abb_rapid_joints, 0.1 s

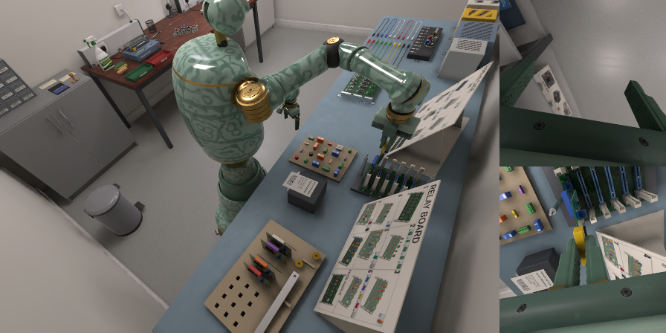R joints 107 -9 88 102 44 111 -154, 386 -511 1059, -1 0 -100, 41 -91 -1, 9. L joints 14 -3 -22 91 42 -122 65, 398 105 706, 0 0 -100, 0 100 0, 110. Torso joints 327. Base. Camera -166 -869 1697, 16 62 -77, 89 -42 -15
T_ROB_R: MoveAbsJ [106.6,-8.9,88.3,101.9,43.7,111.4,-153.6], vmax, fine, tool0;
T_ROB_R: g_MoveTo 8.7;
T_ROB_L: MoveAbsJ [14.4,-2.6,-22.5,91.1,42.4,-122.1,64.8], vmax, fine, tool0;
T_ROB_L: g_MoveTo 110.0;
Set_torso [326.6];
Set_base [0.0,0.0,0.0];

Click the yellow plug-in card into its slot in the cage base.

T_ROB_R: MoveAbsJ [103.8,-9.3,89.4,97.4,47.6,110.5,-154.5], vmax, fine, tool0;
T_ROB_R: g_MoveTo 0.0;
T_ROB_L: MoveAbsJ [14.4,-2.7,-22.4,91.3,42.4,-122.4,64.9], vmax, fine, tool0;
Set_base [0.1,0.0,0.0];
